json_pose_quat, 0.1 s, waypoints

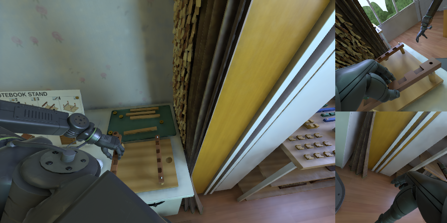R 222 -260 532, -9 -3 -100, 95 29 -10, 81, tips 13 -10 103, 18 89 104, 3 90 105, -11 90 102, -24 88 86. L 203 383 860, -14 -13 -98, -68 73 0, 18, tips 12 -25 106, 18 -55 107, 3 -56 107, -8 -34 55, -18 -33 50. Base. Head 35 45. Camera 117 48 1393, 58 41 -70, 58 -81 0
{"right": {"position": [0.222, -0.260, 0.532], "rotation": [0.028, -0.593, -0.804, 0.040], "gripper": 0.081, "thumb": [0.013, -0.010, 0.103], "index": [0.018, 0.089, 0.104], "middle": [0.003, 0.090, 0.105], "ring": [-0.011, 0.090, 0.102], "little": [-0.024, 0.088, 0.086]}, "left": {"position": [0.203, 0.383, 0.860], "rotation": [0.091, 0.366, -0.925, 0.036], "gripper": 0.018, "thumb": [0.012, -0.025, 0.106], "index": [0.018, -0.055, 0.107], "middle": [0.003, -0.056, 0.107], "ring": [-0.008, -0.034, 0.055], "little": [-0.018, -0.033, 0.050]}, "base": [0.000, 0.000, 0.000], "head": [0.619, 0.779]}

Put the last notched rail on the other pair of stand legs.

{"right": {"rotation": [0.028, -0.593, -0.804, 0.039]}, "left": {"position": [0.203, 0.383, 0.861], "rotation": [0.102, 0.366, -0.924, 0.044], "gripper": 0.003, "thumb": [0.012, -0.034, 0.104], "index": [0.018, -0.051, 0.105], "middle": [0.003, -0.051, 0.105], "little": [-0.018, -0.033, 0.049]}, "base": [0.000, 0.000, -0.001], "head": [0.617, 0.779]}
